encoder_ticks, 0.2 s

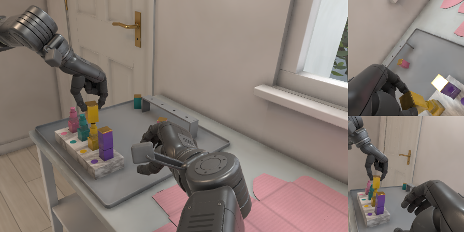R joints 57 78 -54 114 148 -38 -40, 431 -185 158, -9 71 -70, 66 57 50, 36, tips 15 21 124, 21 72 125, 4 72 125, -12 73 122, -28 75 109. L joints 98 34 -76 125 59 -96 69, 459 76 161, 3 11 -99, -97 24 -1, 11, tips 17 -28 124, 17 -64 126, 7 -45 62, -10 -43 56, -22 -42 51. Torso joints 184. Base. Camera 149 -551 472, 62 65 -44, 74 -68 5
2698,2934,1436,3350,3726,1613,1589,36,15,21,124,21,72,125,4,72,125,-12,73,122,-28,75,109,3165,2438,1180,3465,2717,953,2828,11,17,-28,124,17,-64,126,7,-45,62,-10,-43,56,-22,-42,51,184,0,0,2048

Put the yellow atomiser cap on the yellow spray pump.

2698,2934,1436,3350,3726,1613,1589,37,15,21,125,21,72,126,4,72,125,-12,73,122,-27,75,109,3155,2445,1189,3469,2713,959,2855,0,17,-52,116,19,-39,116,7,-45,62,-10,-42,56,-21,-42,51,184,0,0,2048
